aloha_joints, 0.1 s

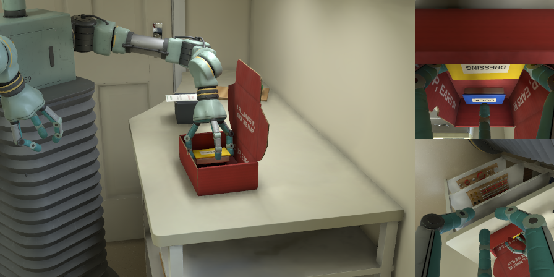R joints 86 59 -68 114 -103 105 112, 429 -217 169, -1 43 -90, -3 90 43, 35, tips 0 -26 146, 22 13 146, -22 12 146. L joints 76 41 -75 93 -132 89 107, 605 189 43, 30 -23 -93, 15 97 -19, 106, tips 0 66 146, 53 -32 146, -48 -28 147. Torso joints 339. Base. Camera 1481 -909 641, -59 72 -37, 78 63 0
[1.326, 0.715, -1.303, 1.620, -2.298, 1.556, 1.866, 0.75, 0.000, 0.066, 0.146, 0.053, -0.032, 0.146, -0.048, -0.028, 0.147, 1.498, 1.036, -1.191, 1.993, -1.797, 1.829, 1.957, 0.24, 0.000, -0.026, 0.146, 0.022, 0.013, 0.146, -0.022, 0.012, 0.146, 0.339, 0.000, 0.000, 0.000]

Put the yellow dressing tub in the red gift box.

[1.309, 0.714, -1.303, 1.618, -2.306, 1.540, 1.871, 0.64, 0.000, 0.063, 0.147, 0.049, -0.028, 0.147, -0.048, -0.028, 0.147, 1.498, 1.037, -1.190, 1.993, -1.797, 1.829, 1.957, 0.24, 0.000, -0.026, 0.146, 0.022, 0.012, 0.147, -0.022, 0.012, 0.146, 0.339, 0.000, 0.000, 0.000]
